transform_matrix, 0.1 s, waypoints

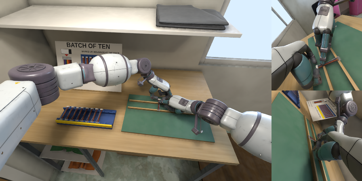R 659 -217 20, 45 -5 -89, 59 77 25, 0, tips 44 96 117, 40 136 150, 8 49 80. L 725 -149 19, -5 -4 -100, 7 100 -4, 10, tips 24 -37 133, 26 -79 136, 9 -54 92. Base. Head 0 46. Camera 199 0 631, 70 0 -71, 0 -100 0
right matrix: -0.674 0.586 0.449 0.659 0.636 0.770 -0.051 -0.217 -0.376 0.252 -0.892 0.020; gripper: 0.000; thumb: 0.044 0.096 0.117; index: 0.040 0.136 0.150; middle: 0.008 0.049 0.080
left matrix: -0.996 0.067 -0.052 0.725 0.069 0.997 -0.039 -0.149 0.049 -0.043 -0.998 0.019; gripper: 0.010; thumb: 0.024 -0.037 0.133; index: 0.026 -0.079 0.136; middle: 0.009 -0.054 0.092
base: 0.000 0.000 0.000
head: -0.001 0.798

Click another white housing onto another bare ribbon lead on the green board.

right matrix: -0.691 0.595 0.411 0.659 0.611 0.784 -0.108 -0.219 -0.387 0.177 -0.905 0.004; thumb: 0.045 0.096 0.118; index: 0.045 0.119 0.155
left matrix: -0.991 -0.051 -0.124 0.740 -0.044 0.997 -0.062 -0.151 0.127 -0.056 -0.990 0.015; gripper: 0.011; index: 0.026 -0.080 0.136; middle: 0.009 -0.054 0.093
head: 0.003 0.800
